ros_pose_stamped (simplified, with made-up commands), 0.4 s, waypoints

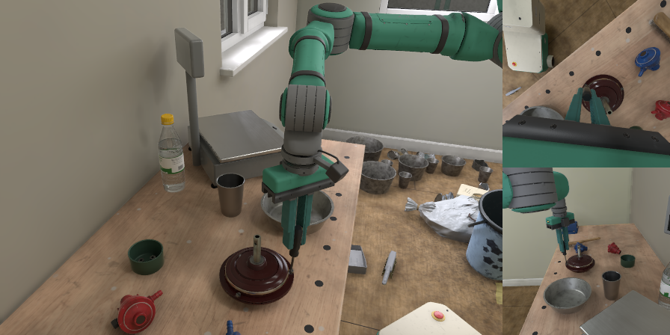R 22 635 129, 0 0 -100, 4 100 0, 17. Camera -455 1011 637, 75 -43 -50, -50 -87 1
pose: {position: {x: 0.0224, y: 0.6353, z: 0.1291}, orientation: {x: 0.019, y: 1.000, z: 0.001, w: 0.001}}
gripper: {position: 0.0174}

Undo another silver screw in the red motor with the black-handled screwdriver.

pose: {position: {x: 0.0228, y: 0.6337, z: 0.1289}, orientation: {x: -0.411, y: 0.912, z: -0.001, w: 0.000}}
gripper: {position: 0.0082}
